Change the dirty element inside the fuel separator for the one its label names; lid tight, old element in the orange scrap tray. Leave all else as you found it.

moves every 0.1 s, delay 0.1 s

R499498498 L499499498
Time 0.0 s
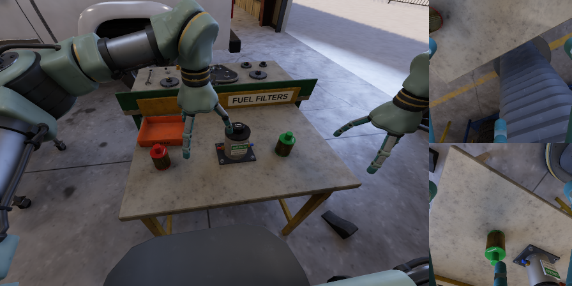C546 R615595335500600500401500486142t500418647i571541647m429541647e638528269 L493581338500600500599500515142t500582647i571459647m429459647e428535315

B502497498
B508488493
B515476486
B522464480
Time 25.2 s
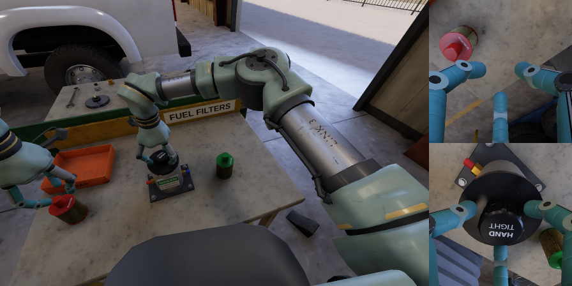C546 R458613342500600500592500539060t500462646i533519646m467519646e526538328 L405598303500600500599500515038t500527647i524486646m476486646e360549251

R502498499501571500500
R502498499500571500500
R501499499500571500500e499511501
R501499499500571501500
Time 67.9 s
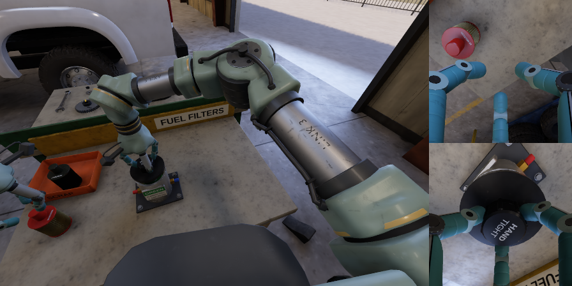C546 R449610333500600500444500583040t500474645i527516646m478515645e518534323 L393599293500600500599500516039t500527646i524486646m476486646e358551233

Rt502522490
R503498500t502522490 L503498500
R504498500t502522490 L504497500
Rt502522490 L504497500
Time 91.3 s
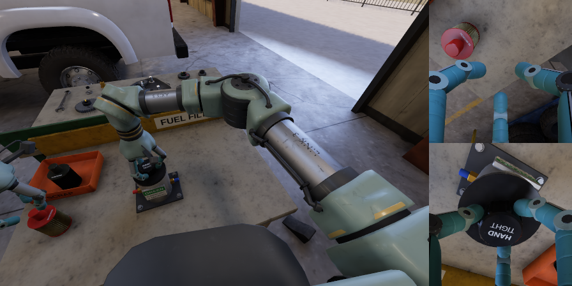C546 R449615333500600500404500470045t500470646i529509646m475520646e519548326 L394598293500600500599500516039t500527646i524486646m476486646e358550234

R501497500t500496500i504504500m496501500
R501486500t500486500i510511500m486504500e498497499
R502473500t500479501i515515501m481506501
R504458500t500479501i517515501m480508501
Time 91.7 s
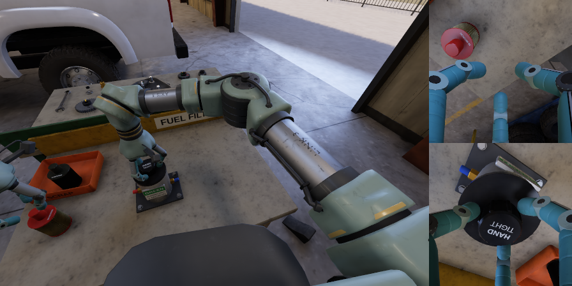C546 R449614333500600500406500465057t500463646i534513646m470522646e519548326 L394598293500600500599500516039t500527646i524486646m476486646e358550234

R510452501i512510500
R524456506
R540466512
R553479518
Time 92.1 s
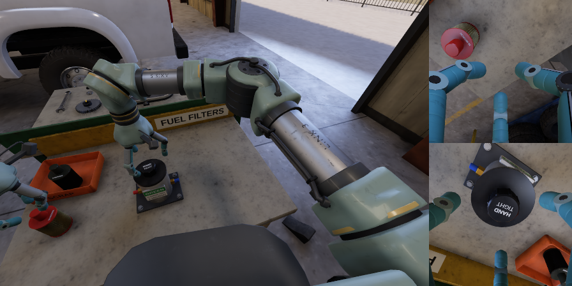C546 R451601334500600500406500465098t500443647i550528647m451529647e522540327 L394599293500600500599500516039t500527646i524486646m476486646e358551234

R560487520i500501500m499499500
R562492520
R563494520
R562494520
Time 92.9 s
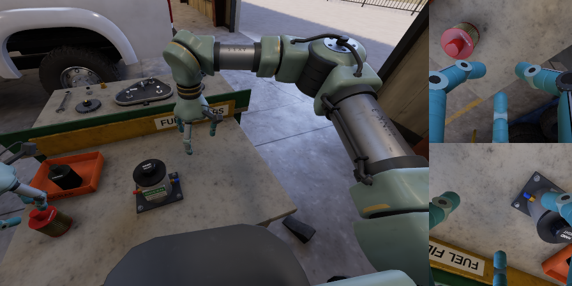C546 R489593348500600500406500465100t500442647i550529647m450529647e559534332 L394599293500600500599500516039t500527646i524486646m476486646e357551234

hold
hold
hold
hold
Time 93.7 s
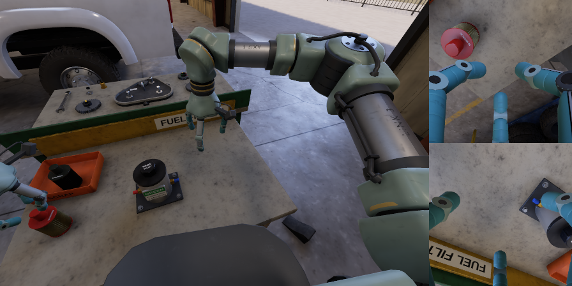C546 R495593350500600500406500465100t500442647i550529647m450529647e564534332 L394599293500600500599500516039t500527646i524486646m476486646e357551234

hold
hold
hold
hold
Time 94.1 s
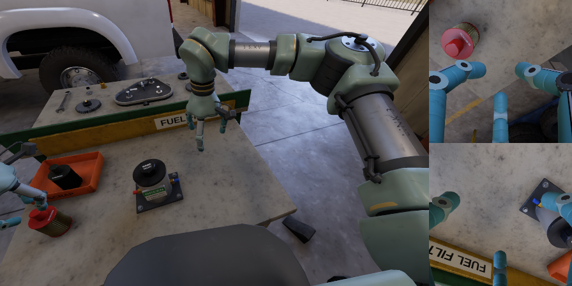C546 R495593350500600500406500465100t500442647i550529647m450529647e564534332 L394599293500600500599500516039t500527646i524486646m476486646e357551234

hold
hold
hold
hold
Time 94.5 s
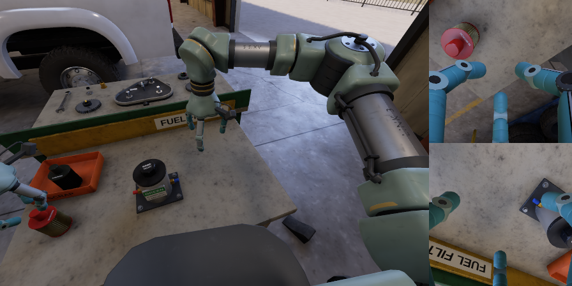C546 R495593350500600500406500465100t500442647i550529647m450529647e564534332 L394599293500600500599500516039t500527646i524486646m476486646e357551234

done
